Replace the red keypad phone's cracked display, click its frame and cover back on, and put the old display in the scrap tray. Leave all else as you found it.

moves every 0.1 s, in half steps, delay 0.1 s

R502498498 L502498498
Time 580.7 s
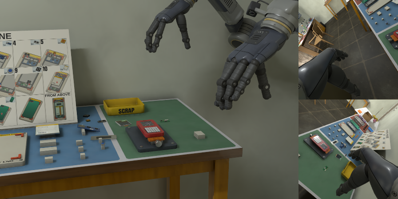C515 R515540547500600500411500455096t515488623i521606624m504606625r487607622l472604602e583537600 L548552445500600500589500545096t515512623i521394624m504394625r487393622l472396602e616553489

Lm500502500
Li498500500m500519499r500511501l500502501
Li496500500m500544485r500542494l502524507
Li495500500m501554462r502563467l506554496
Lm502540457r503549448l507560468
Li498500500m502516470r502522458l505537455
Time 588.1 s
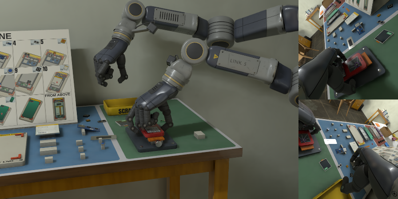C515 R472568543500600500436500423030t516516608i516579608m506543574r490540566l478539560e559534583 L500589498500600500597500525038t515489614i515417614m506456575r490460566l478461560e601559496

hold
Lt501493493i501508493
Lt501488492i501512493
Li501511495
Lt500497501i500502500m500500499l501500499
Lt500489501i502512497m500500497r500499498l501500498
Lt502478497i504522492r500500497l501500497
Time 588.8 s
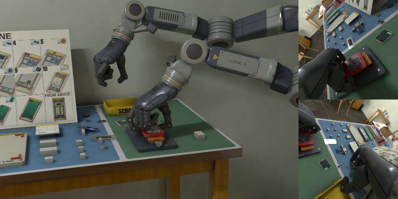C515 R472568543500600500436500423030t516516608i516579608m506543574r490540566l478539560e559534583 L500589498500600500597500525029t516483608i516423609m506456575r490460566l478461560e601559495

L502496498t502474493i504525489m500500497r500500497
L502492498t502475492i504525488m500500497r500500497l501500497
L500488498m500500497r500500497
L500484498i505525489m500500497r500500497l500500498
L502480498m500500497r500500497l500500498
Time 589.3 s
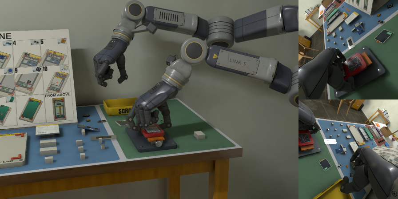C515 R472568543500600500436500423030t516516608i516579608m506543574r490540566l478539560e559534583 L500589498501600500597499525027t516481610i516424609m506456569r490460561l479460556e600559496

L502476498
L504488499i503524489m500500497r500499498l500499498
L502488498
L500484498t504475492m500500497l500499498
L501480496m500499498r499499499
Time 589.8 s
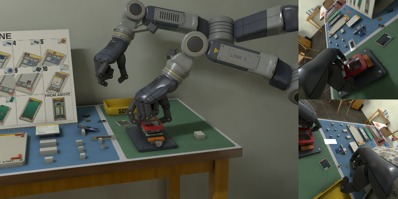C515 R472568543500600500436500423030t516516608i516579608m506543574r490540566l478539560e559534583 L500584498500600500597500525026t515481609i516424609m506456565r491460558l479460553e600557496

L503482497
hold
Li504524490r500499499l500499499
hold
hold
L497482493t502480494i503520492r500499499
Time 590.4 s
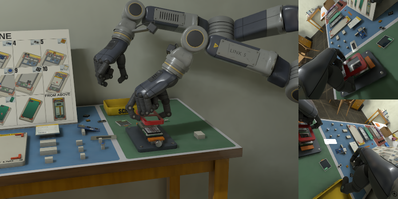C515 R472568543500600500436500423030t516516608i516579608m506543574r490540566l478539560e559534583 L500581498500600500597500525027t516481609i516424609m506455563r490458556l478458551e599556497

R505498497 L489468487500502500500t502483496i503517494e481476504
R513502487500506500500 L470470471500512500500t501485496i502515495e466472494
R523506472500516500500 L455480455500522500500t501487497i502513496e453474479
R532508456500524500500 L447488445500528500500t501488497i502512496
R541512444500528500500 L443492444500532502500t501488498i502511497
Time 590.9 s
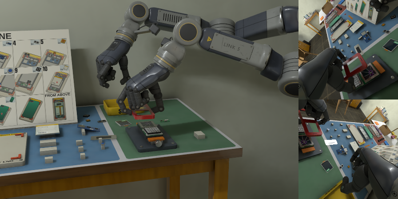C515 R474569540500600500431500427030t516516608i516579608m506543574r490540566l478539560e561536585 L493576492500600500599500516028t516482610i516424609m506455563r490457555l478458550e592551495

R545514438500530500500 L443492444502532502500t501489498i501510497
R547514439500532500500 L444492446502532500500
R547514437498534500500 L448494449500532500500
R547516437498534500500e498510491 L453494453500528502500i501509498
R547518437500534500500 L464494461502522502500t500490498
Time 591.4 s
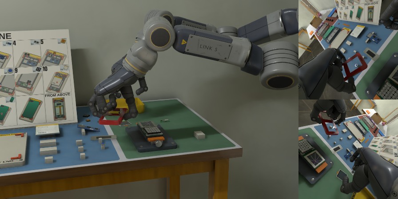C515 R486573524500600500413500451030t516516608i516579608m506543574r490540566l478539560e565543587 L477574478501600499599499485028t516483610i516424609m506455563r490457555l478458550e576542482

R546518441500532500500 L475496474502516502500
R537526453500524500500 L489496487
R525532469500516498500 Lt501490498
R514528485498508498500
R506522493
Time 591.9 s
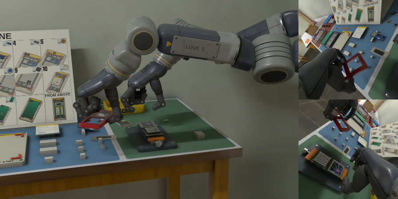C515 R496580510500600500403500474030t516516608i516579608m506543574r490540566l478539560e563546582 L470574472500600500596500473028t516483610i516424609m506455563r490457555l478458550e570537474

R502512498
hold
hold
hold
R502508498
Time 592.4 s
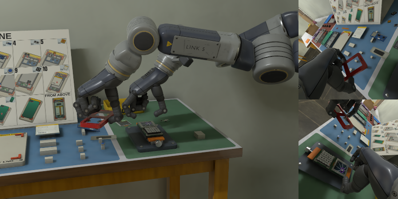C515 R497583509500600500403500475030t516516608i516579608m506543574r490540566l478539560e564548581 L470574472500600500596500473028t516483610i516424609m506455563r490457555l478458550e570538474

R504518499
R504518501502502502500
R502512500
R502506498500500500500
hold
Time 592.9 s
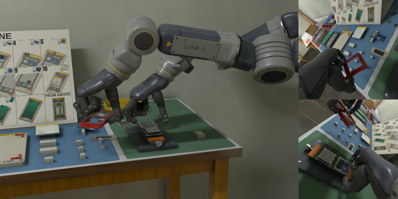C515 R497587509499600500403500475030t516516608i516579608m506543574r490540566l478539560e565551581 L470574472500600500596500473028t516483610i516424609m506455563r490457555l478458550e570538474

hold
Rt500502499i500496500
Rt501511499i501488500
hold
Rt500503499i500499499
Rt500503498i500498497m500500498r500500498l501500499
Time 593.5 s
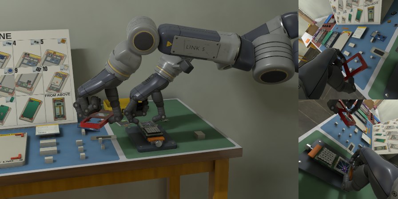C515 R497587509500600500403500475022t516521607i516573609m506543574r490540566l478539560e565551581 L470574472500600500596500473028t516483610i516424609m506455563r490457555l478458550e570538474

Rt501505498i501495497m500500497r500500497l501501498
hold
Rt500506498i501493498m500500497r500500498l500500498
Rt500507498r500501498l500500498
Rt500508498i501492498
Ri501491498m500500499
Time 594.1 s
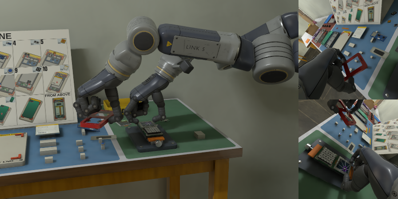C515 R497587509500600500403500475022t517522607i517573607m506543570r490541562l479540556e565551581 L470574472500600500596500473028t516483610i516424609m506455563r490457555l478458550e570538474

Rt501509497i502490497r500500499l500500499
R502496498e496490501
R502494498t501511497i502489496m500500499r500500499e496490501
R502492498
R502490498t500513496i501488496m500501498r499501499l500501499
R502488498i502487495
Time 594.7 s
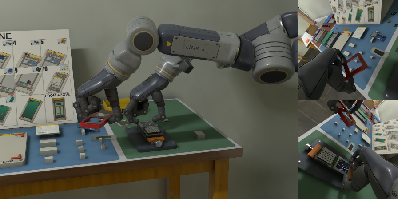C515 R497587509500600500403500475021t517522607i517573608m506543568r490541561l479540555e565550582 L470574472500600500596500473028t516483610i516424609m506455563r490457555l478458550e570538474

R504486499t501514495i502486495r500500499
R504492499
R500494500t501515494i502485494r500500499l501500499
R500490498
R504484499t501516494i503484493m500500499r500501499
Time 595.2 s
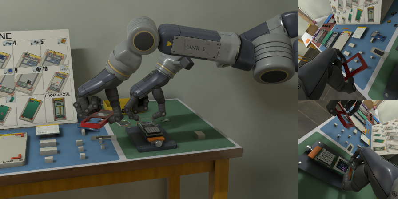C515 R497585509500600500403500475022t517522607i517573608m506544567r490541560l478541554e564549582 L470574472500600500596500473028t516483610i516424609m506455563r490457555l478458550e570538474

R510474502
R517466506t501518493i503483492m500500499r500500499l500500499
R544472516
R570484524t501519493i502481492m500500499e529508537
R589496532e541516546
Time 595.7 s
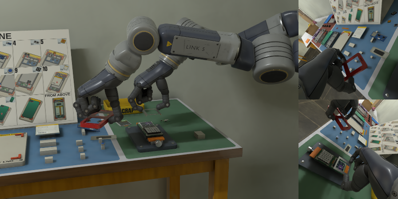C515 R502578511499600500403499475022t517522607i517573608m506544566r490542558l479541553e565548584 L470574472500600500596500473028t516483610i516424609m506455563r490457555l478458550e570538474

R593508533t502520492i504480491m500500499r500501499e550526544
R570538526e552536532
R542564514t502521491i504479490m500500499l500501499e547540517
R520564504e534534506
R506550499t501522491i503478489m500500499r499500499e519522498
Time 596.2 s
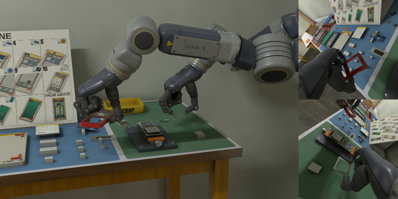C515 R521586519499600500403499475022t517522607i518573608m506544565r490543557l478541552e579556595 L470574472500600500596500473028t516483610i516424609m506455563r490457555l478458550e570537474

R502534498t501523490l500500499 L503498497
R502518498
R502508498
hold
hold
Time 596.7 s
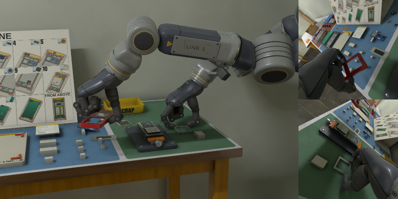C515 R521594519500600500403500475022t517522607i516573608m506544564r489542557l478542551e582560594 L470574472500600500596500473028t516483610i516424609m506455563r490457555l478458550e570538474

hold
Rt500512496i502488496
Rt501500500i500499500
Rt500498500i500501500
Rt500497500i500503500
Rt499497500
Rm500499504r500499504l500500502
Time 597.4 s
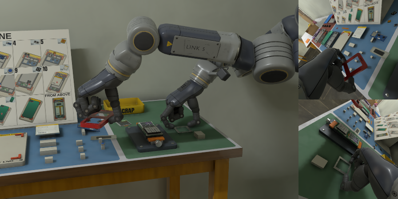C515 R521594519500600500403500475024t518520607i516574608m506544564r489542557l478542551e582560594 L470574472500600500596500473028t516483610i516424609m506455563r490457555l478458550e570538474

Rt499499499i500500499m500499507l500499503
Rm500499507l501498506
R502494498m500500506r501498504l501499504
R502486498
R502474498r500499503l500500502
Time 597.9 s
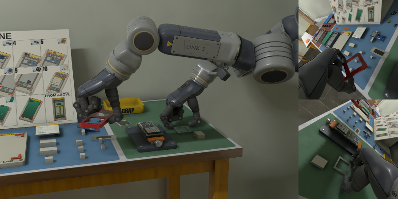C515 R521594519500600500403500475026t516518606i516575608m506543572r490541561l478540556e582559594 L470574472500600500596500473028t516483610i516424609m506455563r490457555l478458550e570538474

R502462498m500500501r500500502
R493448494r500500502
R478434487l501500501e456460488
R455444473r500501501l501499501e444456475
R428472457e440466456
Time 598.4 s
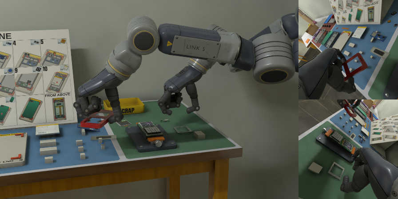C515 R519582518500600500403500475026t516518606i516575608m506543574r490540565l478540559e576554593 L470574472500600500596500473028t516483610i516424609m506455563r490457555l478458550e570538474

R417496451500500502500e447478445
R422510454e457484447
R442520466
R469532483
R491534496
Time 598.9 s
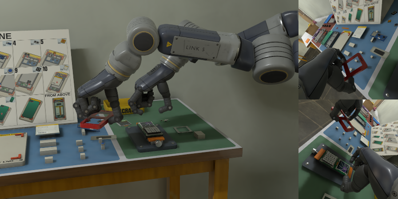C515 R499581506500600500403500475026t516518606i516575608m506543574r490540566l479539559e563547581 L470574471500600500596500474028t516483610i516424609m506455563r490457555l478458550e570538474

R500524500
R502512500
R502506498
hold
hold
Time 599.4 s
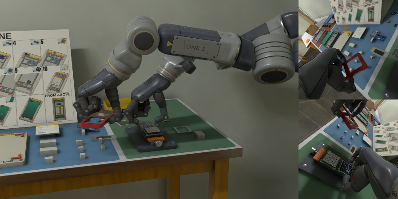C515 R498587506499600500403499475026t516518606i516575608m506543574r490540566l479539559e564550579 L470574472500600500596500473028t516483610i516424609m506455563r490457555l478458550e570538474

hold
R503500497t500505500i500495500
hold
R503504497i500495500
R502506498i500495500 Lt500490497i501508499
R502504498i501495500
